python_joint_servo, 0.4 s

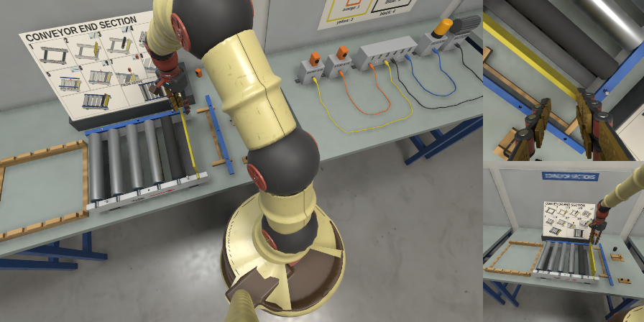R joints 3 20 23 88 0 48 66, 634 -34 183, 0 0 -100, 94 35 1, 36. Torso joints 280. Base. Camera 28 152 901, 34 -28 -90, -62 -78 0
arm.servo_j([0.060, 0.349, 0.404, 1.541, 0.008, 0.838, 1.148])
arm.gripper.move(0.036)
torso.move(0.280)
base.move(0.000, 0.000, 0.000)

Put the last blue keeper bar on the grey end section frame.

arm.servo_j([0.124, 0.288, 0.427, 1.612, 0.001, 0.809, 0.780])
